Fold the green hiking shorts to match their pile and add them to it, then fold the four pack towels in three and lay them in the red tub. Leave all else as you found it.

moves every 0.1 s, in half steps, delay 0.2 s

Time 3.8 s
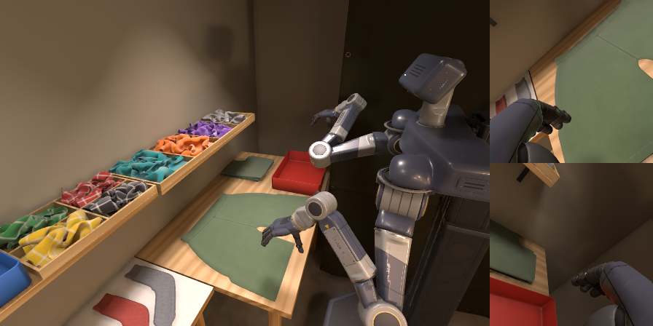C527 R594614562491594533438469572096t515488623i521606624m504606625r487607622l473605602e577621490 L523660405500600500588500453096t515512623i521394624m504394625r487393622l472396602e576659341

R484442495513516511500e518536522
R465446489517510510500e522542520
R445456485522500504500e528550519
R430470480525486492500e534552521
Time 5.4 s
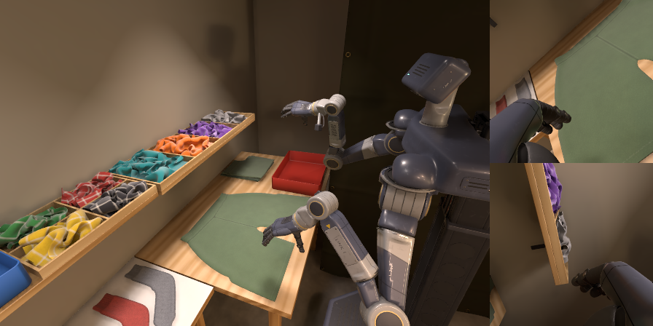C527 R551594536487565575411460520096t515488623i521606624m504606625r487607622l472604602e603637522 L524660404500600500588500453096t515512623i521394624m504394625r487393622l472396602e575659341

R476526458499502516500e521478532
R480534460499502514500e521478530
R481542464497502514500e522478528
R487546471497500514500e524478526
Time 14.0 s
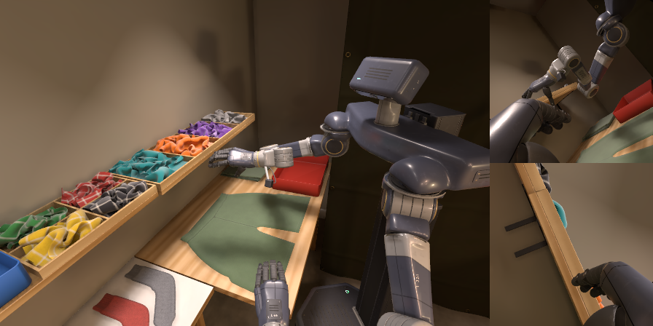C527 R473614458436562545424439476096t515488623i521606624m504606625r487607622l472604602e523627513 L512648355505567574496574433096t515512623i521394624m504394625r487393622l472396602e576646321

hold
hold
R504508502494498499500t500503501i500497501m500497500r500497500l500498501 L503502506496498500500t500497501i500503501m500503500r500503500l500502501
R504518502488498497500t500511501i500489501m500488500r500488500l500491504 L501506512492494499500t500489501i500511501m500512500r500512500l500509504
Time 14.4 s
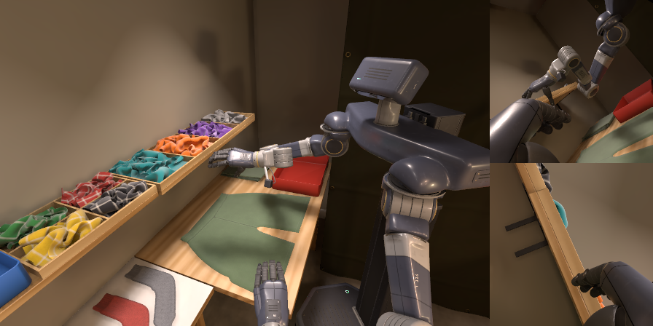C527 R472614457436562545424439476096t515488623i521606624m504606625r487607622l472604602e523627513 L512648354505567574496574433096t515512623i521394624m504394625r487393622l472396602e576646321

R502528502484496497500t500512501i500489501m500488500r500488500l500492504 L501510516488490497500t500488501i500511501m500512500r500512500
R502534502480496496500t500512500i500488500m500488500r500489500 L502514518486488497500t500488500i500512500m500512500r500512500
R502540500476494494500t500511500i500489500m500488500r500489500l500493503 L502516522484488497500t500489500i500511500m500512500r500512500l501507503
R500544498474494494500t500505500i500498500m500498500r500494500 L502516524482486496500t500495500i500502500m500502500r500506500
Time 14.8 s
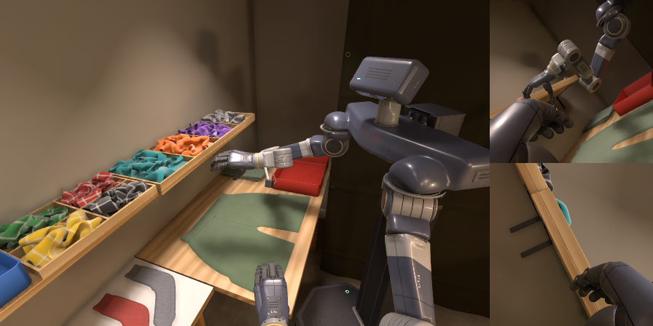C527 R472619457436567538423439480080t515499624i521594626m504595625r488595622l472597606e527634515 L511651357502572570501570428080t515501625i521406626m504405625r488405622l472404606e579647321

R498546498474494496500t501521499i500490500m500494500r500494500l500492502e541540518 L502516524482486496500t501479499i500510500m500506500r500505500l500508502
R498546498474494496500t500503500i500499500m500499500 L502518524482486496500t500497500i500501500m500501500
R498546496474492494500t501518498i500490499m500493499r500498500 L502518524482486496500t501482498i500510499m500507499
R496548496474492494500t499493500i500501500m500498500 L502518524482486496500t499507500i500499500m500502500
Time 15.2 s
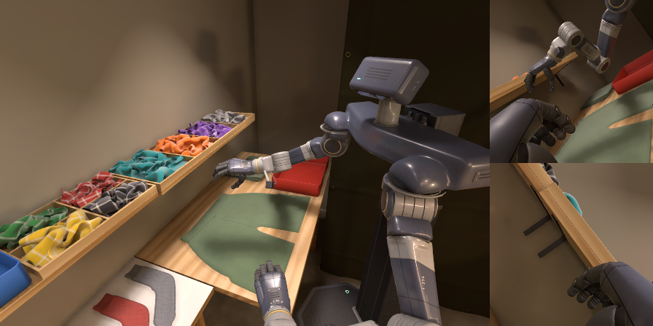C527 R472630456438576521421439488055t516515624i521584626m504587625r488586622l472588609e536643519 L511655361498580559511559420055t516485624i521416626m504413625r488414622l472412609e584650322

R496548496474494494500 L502518524482484496500e518506500
R494550495475496492500i500504500 L500518524482484496500i500496500
R482556494485498487500e522518500 L500518524482486496500m500499500
R468562495496500482500e494498495 L502518524482486496500
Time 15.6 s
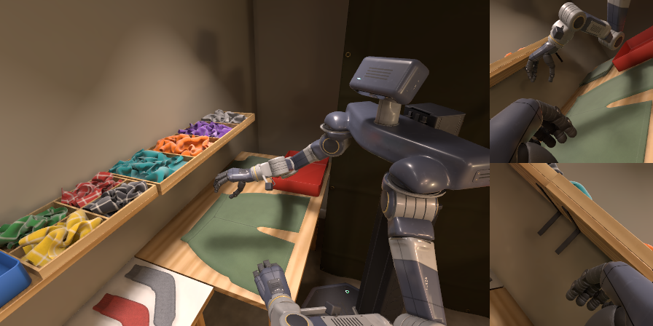C527 R471641454442582503418442496057t515512624i521583626m504584625r488585622l472587609e547652520 L511660366495588547522547415057t515488624i521417626m504416625r488415622l472414609e588652323

R454560500500502480500 L502518524482486496500
R445552503500502480500 L500518524482486496500
R441546507500502482500 L500518524482486496500
R439544509499502486500 L502518524482486494500
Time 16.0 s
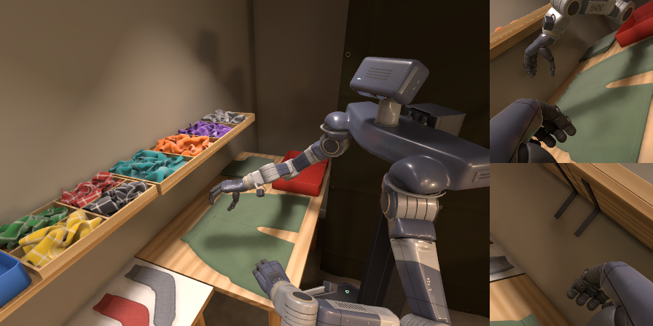C527 R463655453454589499411454499059t515510624i521584625m504584625r488585622l472587609e544651518 L511664371493594534533534412059t515490624i521416625m504415625r488415622l472414609e590653323

R439542509499500486500e469478489 L502518524482486496500
R437540508499500486500e465474489 L500518524482486496500
R439534511501502490500e465476483 L500518522484486497500
R445530509501502490500e470478481 L500516520484488497500
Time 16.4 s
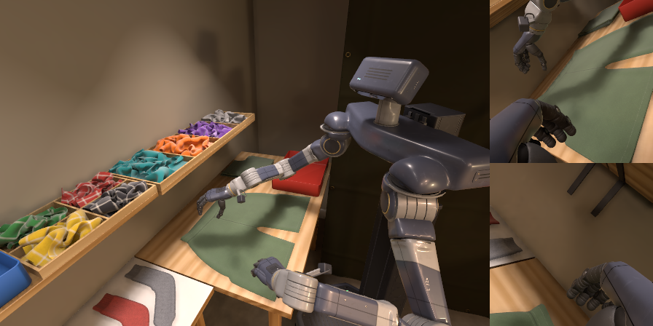C527 R449665454466594500406466500059t515510624i521584625m504584625r488585622l472587609e537647515 L510669376494598519544520412060t515490624i521416625m504415625r488415622l472414609e590653324

R455524506501500492500e476482482 L502512518488492497500
R467516505500500496500e481486486 L503508512492494499500
R486508503 L501504506
R498500502500500500500
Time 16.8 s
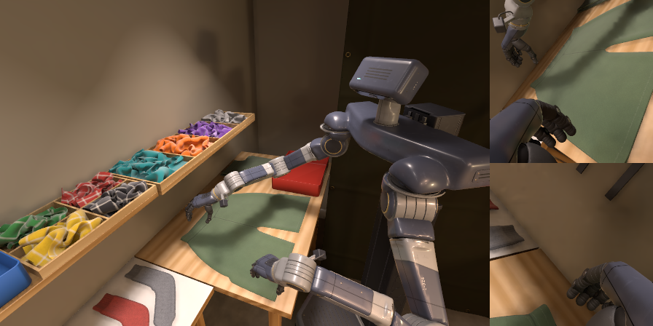C527 R438673456474596500404474500059t515510624i521584625m504584625r488585622l472587609e531643512 L510673379496600509551510415060t515490624i521416625m504415625r488415622l472414609e589653324

hold
hold
hold
hold
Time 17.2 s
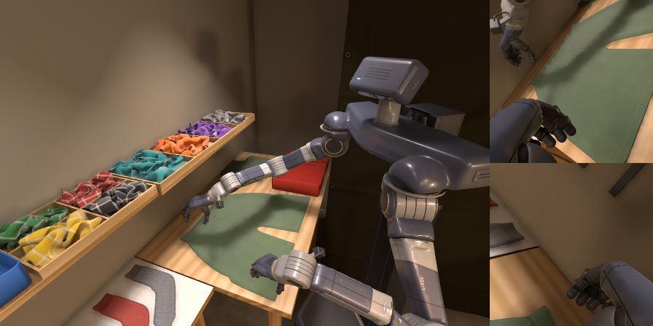C527 R436673456474597500403474500059t515510624i521584625m504584625r488585622l472587609e531643512 L510673380495600508552509415060t515490624i521416625m504415625r488415622l472414609e589653324

R504498500 L504498500498500500500
hold
L504500502
hold
hold
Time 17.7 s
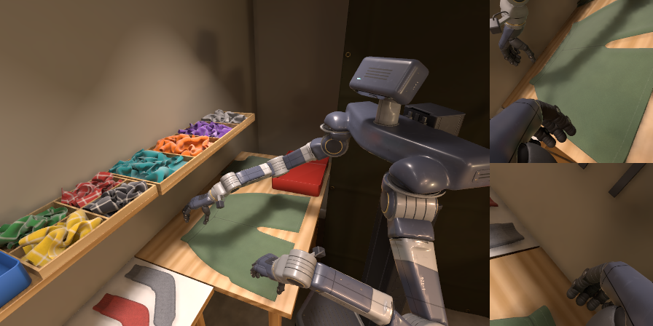C527 R437673456474597500403474500059t515510624i521584625m504584625r488585622l472587609e531643512 L510673380495600507552509415060t515490624i521416625m504415625r488415622l472414609e589653324

hold
R498504504500496498500 L501506506500502500500
R493512505501492494500 L501514512498506500500
R489522509501488490500 L498522518496512498500
R487528511501482488500 L498526524496514498500
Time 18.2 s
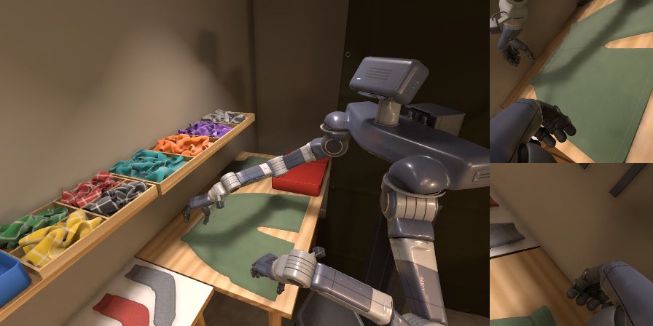C527 R436674456475597500403475498059t515510624i521584625m504584625r488585622l472587609e531642512 L510674380495600507551508414060t515490624i521416625m504415625r488415622l472414609e588653324

R485530513503480488500 L498532526496516500500
R483532512503480486500 L499534528496518500500
R483534511501478486500 L499534530496518498500e472496503
R481532512501478486500 L497534530496516498500e470496503
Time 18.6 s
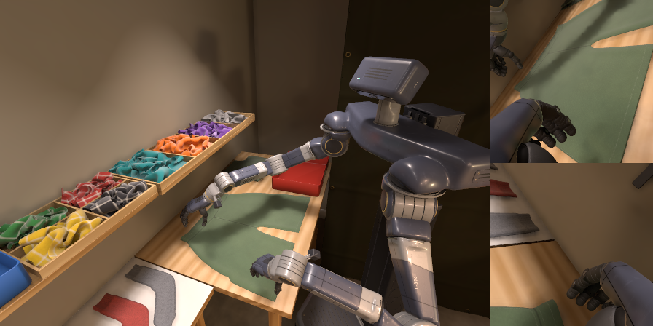C527 R433681459485599499402485485059t515510624i521584625m504584625r488585622l472587609e528639511 L509681385498600504541505409060t515490624i521416625m504415625r488415622l472414609e584654326

R483532512503480488500 L498532526496516500500
R485528511503482490500 L500530524496514500500
R489522509501486490500 L500524520498512500500
R493514505501490494500 L501518514498508500500
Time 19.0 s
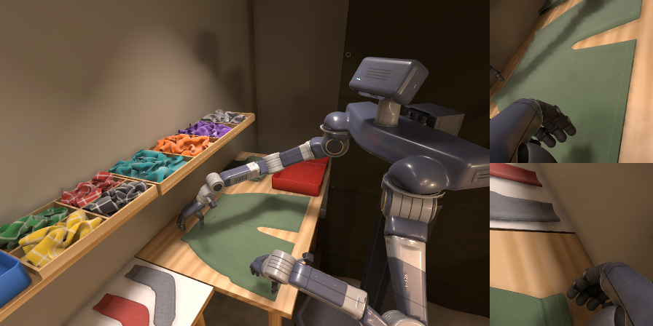C527 R429689461496600500405496469059t515510624i521584625m504584625r488585622l472587609e524636507 L509688391500600501529501404060t515490624i521416625m504415625r488415622l472414609e578653327

R498512504 L501512508498504500500
R502512500 L502512502
R504516500500500500500 L502516500
R504518500 L502518500
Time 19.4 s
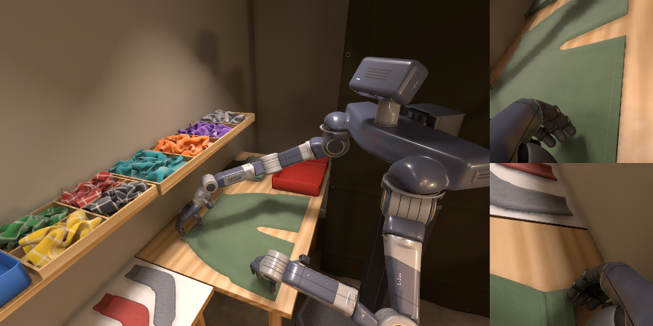C527 R427693462500600500407500463059t515510624i521584625m504584625r488585622l472587609e523635504 L508693394500600500524500403060t515490624i521416625m504415625r488415622l472414609e576654328

R502516500 L502516500
R502512500 L502512498
L502506498
hold
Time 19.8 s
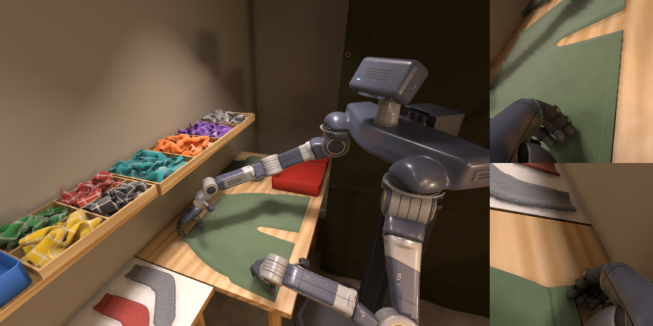C527 R427697462500600500407500463059t515510624i521584625m504584625r488585622l472587609e523637503 L509696394500600500524500403060t515490624i521416625m504415625r488415622l472414609e577655329

hold
R502502500 L502502500
R502504500 L502504500
hold
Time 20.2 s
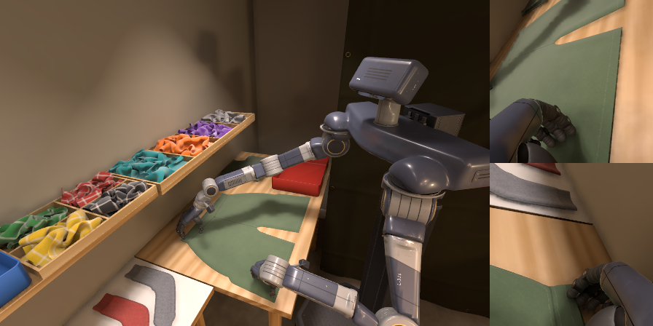C527 R427697462500600500407500463059t515510624i521584625m504584625r488585622l472587609e523637503 L509697394500600500524500403060t515490624i521416625m504415625r488415622l472414609e577656329

Rm500501500 L502502500
Lt501500500
hold
Rt501505500i500496500m500496500r500496500l500495500 Lt501496500i500504500m500504500r500504500l500506500
R506502503i500495500m500495500r500495500l500494500 L502502504t500495500i500505500m500505500r500505500
R508502503t500505500i500495500r500495500l500494500 L499502506t500495500i500505500r500505500l500506500
R508502503t500505500i500495500m500495500r500495500l500494500 L499502506t500495500i500505500m500505500r500505500l500507500
R510502503i500495500m500495500r500495500l500494500 L501502506i500505500m500505500r500505500l501507500
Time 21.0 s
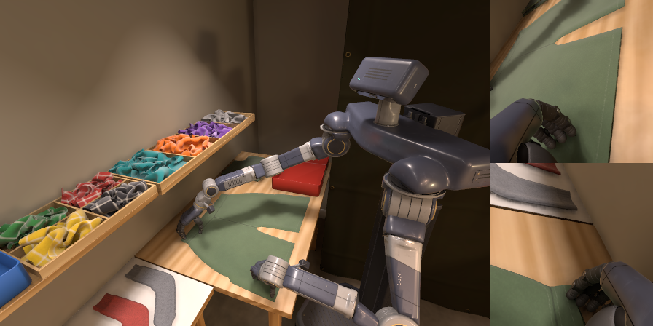C527 R428697462499600500407499463053t515512624i521581625m504580625r488581622l472581609e523637503 L508697395500600500524500403054t515488624i521418625m504418625r488419622l472419609e577656330

R510502503t500504500i500495500m500495500r500495500l500494500 L501502506t500496500i500505500m500505500r500505500l501506500
R510502503t500504500i500495500m500495500r500495500l500494500e499496506 L499502506t500496500i500505500m500505500r500505500l500506500
R510502503t500504500i500495500m500495500r500495500l500495500 L499502506t500496500i500505500m500505500r500505500l500505500
R510502503t500504500i500495500m500495500r500495500l500495500 L501502506t500495500i500505500m500505500r500505500l500505500
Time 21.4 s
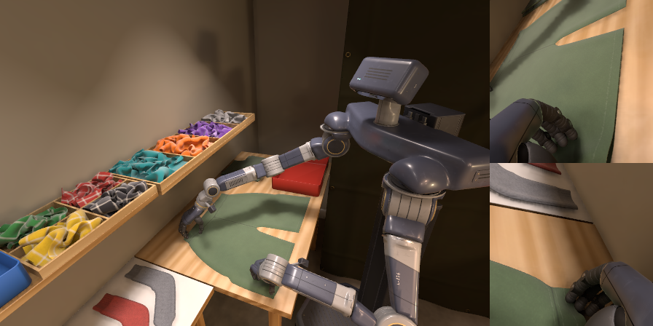C527 R429697463499600500407499463044t515517624i521577625m504575625r488575622l472574609e524637505 L508697396500600500524500403045t515484624i521423625m504423625r488425622l473427609e576656330

R510502503t500504500i500495500m500495500r500495500l500495500 L501502506t500495500i500505500m500505500r500505500l500505500
R510502503t500504500i500495500m500495500r500495500l500495500 L499502506t500495500i500505500m500505500r500505500l500505500
R508502505t500504500i500495500m500495500r500495500l500495500 L499504506t500495500i500505500m500505500r500505500l500505500
R510502505t500504500i500495500m500495500r500495500l500495500 L501504506t500495500i500505500m500505500r500505500l500504500
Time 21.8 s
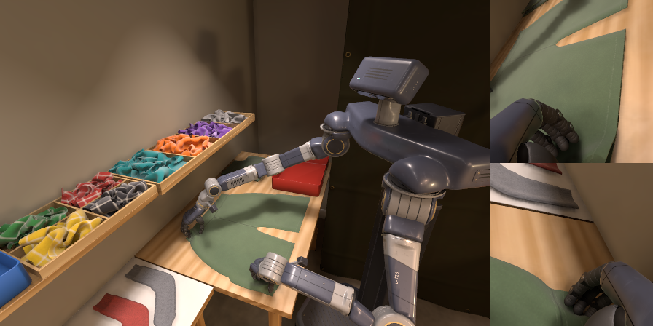C527 R430697463499600500407499463033t515522624i521572625m504569625r488569622l472567609e525638507 L508697397500600500524500403035t515480625i521428625m504429625r488431622l472434609e575656331

R510502503t500504500i500494500m500495500r500495500l500495500 L501502506t500494500i500505500m500505500r500505500l500504500
R510502503t500504500i500494500m500495500r500494500l500495500 L499502506t500494500i500506500m500505500r500505500l500504500
R510502503t500504500i500494500m500495500r500494500l500495500 L499504506t500494500i500506500m500505500r500505500l500504500
R510502503t500505500i500494500m500495500r500494500l500495500 L500504504t500494500i500506500m500505500r500505500l500504500
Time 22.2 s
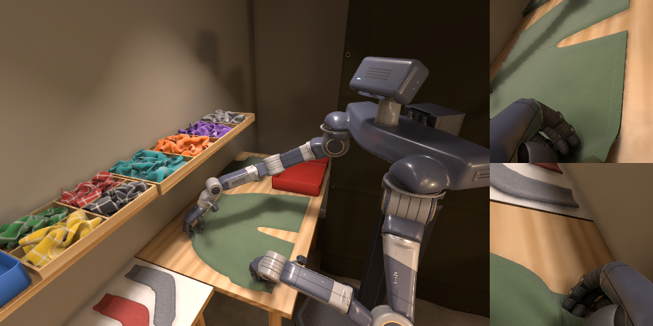C527 R431697464499600500407499463022t515527624i521566626m504563625r488562622l472561609e526638508 L507697399500600500524500403024t515474625i521434626m504435625r488438622l472439609e574656331

R510502503t500504500i500493499m500495500r500494500l500495500 L500504504t500494500i500506500m500505500r500505500l500505500
R508502503t500504500i500493499m500495500r500494500l500495500 L499504506t500494500i500507500m500505500r500505500l500505500
R508502503t500505500i500494500m500495500r500494500l500495500 L501504506t500494500i500507500m500505500r500506500l501505500
R508502503i500495500m500495500r500494499l500495500 L502504504t500493499i500507499m500505500r500506500l501505500
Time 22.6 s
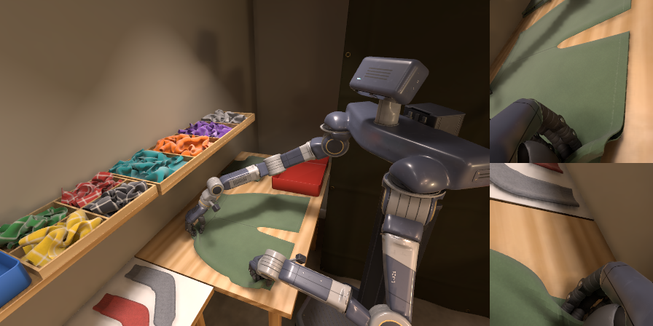C527 R433697465499600500407499463010t515532624i521559625m504557625r488555622l472555609e527639509 L507697400500600500524500403012t515467625i521440626m504441625r488444622l472445609e573656332

R508502501t499505500i500494500m500495500r500495499 Lt500493500i500508499m500505500r500506500
Rt499506500i500493499m500495500 Lt500493500i500508499m500505500
Rt500508499i500492498m500494499 Lt500497499i500502499m500506500r500503499
Rt500512496i500492497m500496498 Lm500507499
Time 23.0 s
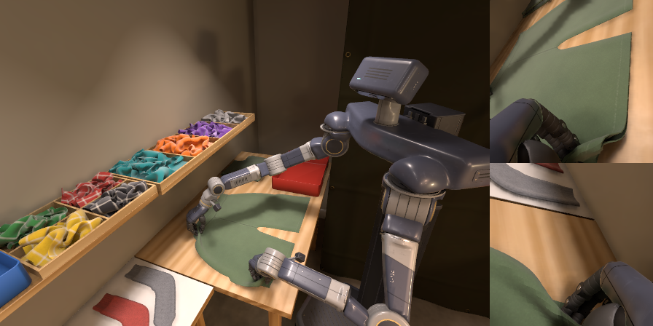C527 R434697465499600500407499463004t515534625i521555626m504552626r487548621l472549609e528639510 L507697401500600500524500403002t515464626i521446627m504446626r487450623l473451609e573656332

Rt503530488i499483493m501491495 Lt501485495i499509497m500504497
Rt505544477i497475488m501487493 Lt503468487i498518493m501507495
Rt506547473i495474487m501485492 Lt506455476i497525488m501511493
Lt508452472i499528486m501513493
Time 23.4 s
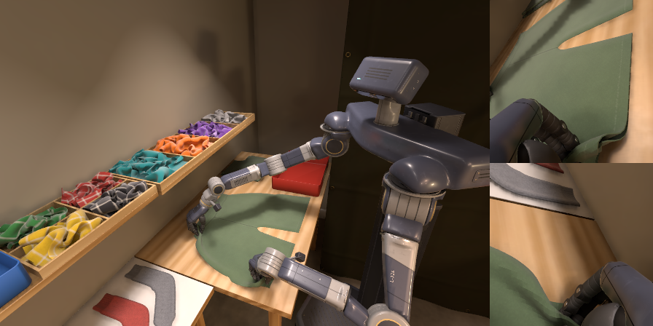C527 R434697465499600500407499463001t516535625i525551626m505552626r487548621l472549609e528639510 L507697401500600500524500403001t514464625i521447626m504448626r487452622l473451609e573656332

hold
Ri496474486
Rt507547473i496472486m502484492 Lt508452472
hold
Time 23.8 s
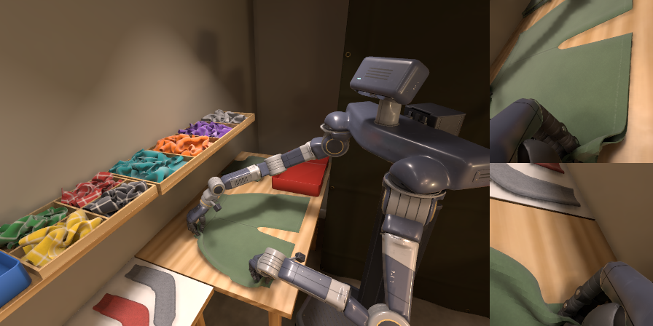C527 R434697465499600500407499463001t514536625i522552626m503552626r487548621l472549609e528639510 L507697401500600500524500403000t514463625i521447626m501448626r487452622l473451609e573656332

L502502500
R502498502500500502500t507548472i496473486m502483491 L502494500502502500500
R504492502498500504500 L502482500506502501500e497492492
R504484504497498506500 L502466500508504503500e497490490
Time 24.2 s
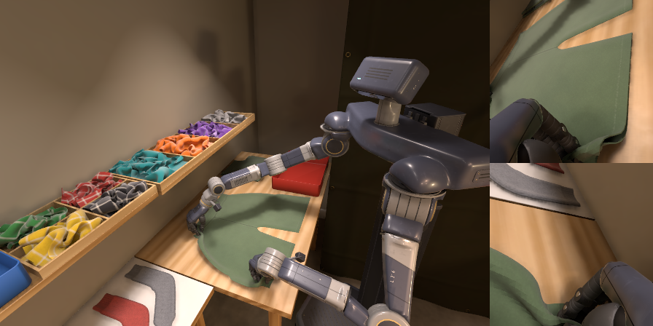C527 R434697465499600500407499463001t514536625i522551626m503552627r487548621l472549609e528640510 L507697401500600501523501403000t514462625i521447626m501448626r487452622l473451609e573656332

R504476504497498510500 L506456503510504503500
R506474505495498512500t508548472 L507450509512504501500
R506474505495496510500 L509450513512506501500
R505474507495496510500 L511450517512506503500
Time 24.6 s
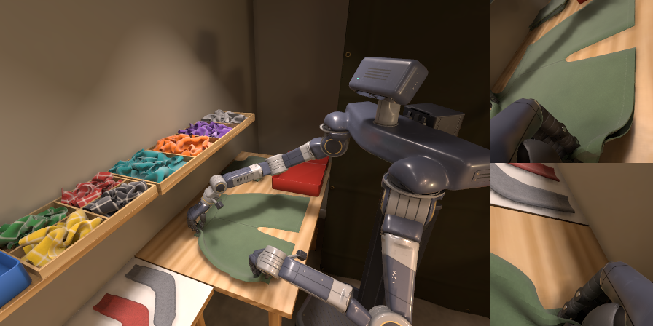C527 R434693465493600497408492462001t514536625i522551626m503552627r487548621l472549609e531641514 L507688402498600508521508402000t514462625i521446627m501448626r487452622l473451609e573654330

R507474509495498512500 L510452519512506503500
R507474509495498512500 L514454521512506501500
R507476511495496512500 L516454526512506501500
R509476513495496512500 L516456528510506501500e488492499
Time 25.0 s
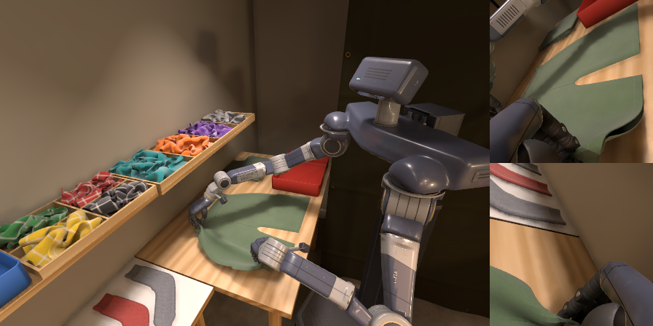C527 R435687467485599493410483460000t514536625i522551626m503552627r487548621l472549609e535643518 L510677407497598517516518403000t514462625i521446627m501448626r487452622l473451609e572654330

R511474515495498510500 L515460530510506501500e486492499
R511474517495498510500 L517464534510506501500
R511476517495496512500e520504520 L519464536510504501500
R512474521495496512500 L519466538510504501500
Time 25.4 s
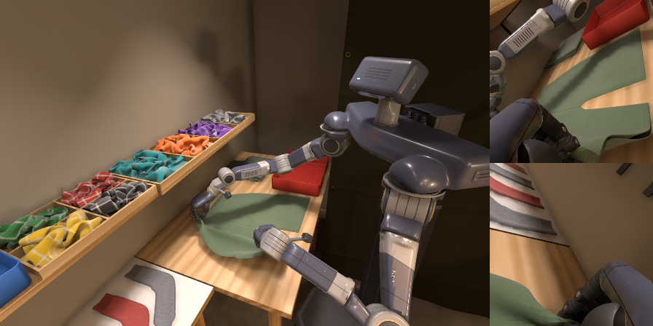C527 R436682470477597489412474459000t514536625i522551626m503552627r487548621l472549609e540646522 L513668414497597525511525404000t514462625i521446627m501448626r487452622l473451609e569653331

R514474523495496510500 L521470538510504501500
R514476525495496510500 L520472540510506501500
R514480525495496510500 L520472540510506501500
R516482526495496508500 L522474542508504501500
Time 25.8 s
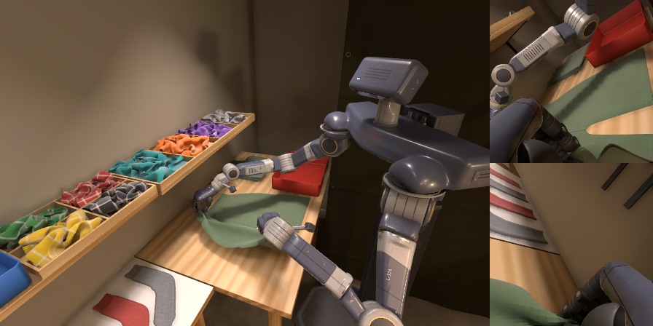C527 R438676475470594484416466457000t514536625i522551626m502552627r487548621l472549609e546647526 L517661423498595532507532406000t514462625i521446627m501448626r487452622l473451609e567653333

R516480528497496508500 L522478542508504501500
R515482530497496508500 L522480544508504501500e483498512
R516484528495496506500 L522482544508504501500
R514488527498498504500 L522484540506504501500
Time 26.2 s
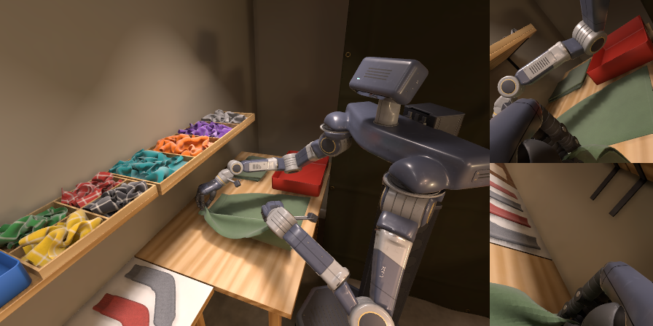C527 R441673481464591481420459456000t514536625i522551626m502552627r488547621l472549609e552649529 L521656433499593538504538408000t514462625i521446627m501447626r487452622l473451609e563653336

R514490525498498504500 L521486538506504501500
R512490521 L515490530504504500500
R509492515500498502500 L512494521504502500500
L507496511
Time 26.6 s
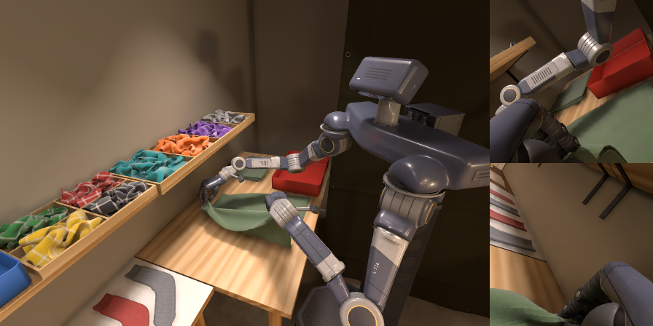C527 R444670487462590478422457456000t514536625i522551626m502552627r488547621l472549609e556650530 L525653442500591541501541409000t514462625i521446627m501447626r487452622l473451609e559653340

hold
hold
R502498498
hold
hold
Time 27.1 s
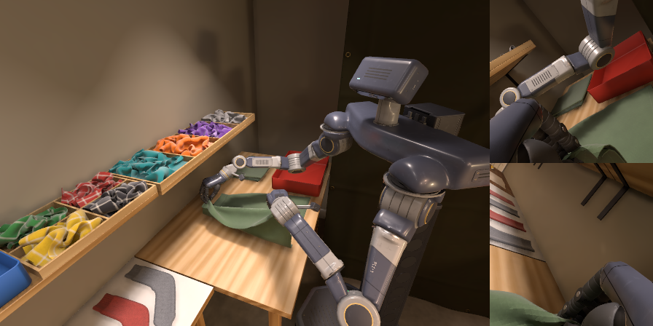C527 R444670488462590478422456455000t514536625i522551626m502552627r488547621l472549609e557650531 L525653443500591542501542409000t514462625i521446627m501447626r487452622l473451609e559654340

L502498496
hold
hold
hold
hold
